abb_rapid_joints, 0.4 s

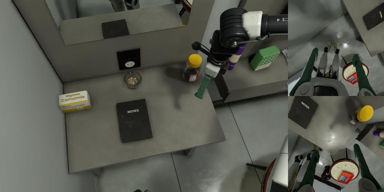R joints -3 111 5 111 -66 11 118, 390 -593 281, 0 0 -100, 0 -100 0, 124. L joints 145 -2 -99 113 -66 28 -151, 354 -32 407, 0 0 -100, 0 -100 0, 124. Torso joints 527. Camera 333 -45 1120, 25 -38 -89, -84 -55 0
T_ROB_R: MoveAbsJ [-2.6,110.6,5.3,110.6,-66.2,11.4,118.0], vmax, fine, tool0;
T_ROB_R: g_MoveTo 124.0;
T_ROB_L: MoveAbsJ [144.9,-2.1,-98.8,113.3,-65.9,28.0,-151.3], vmax, fine, tool0;
T_ROB_L: g_MoveTo 124.0;
Set_torso [526.5];

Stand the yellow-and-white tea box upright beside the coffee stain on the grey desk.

T_ROB_R: MoveAbsJ [-0.7,109.8,4.7,111.0,-66.8,11.0,117.8], vmax, fine, tool0;
T_ROB_L: MoveAbsJ [144.5,-2.1,-97.4,113.5,-67.7,27.3,-151.1], vmax, fine, tool0;
Set_torso [519.7];
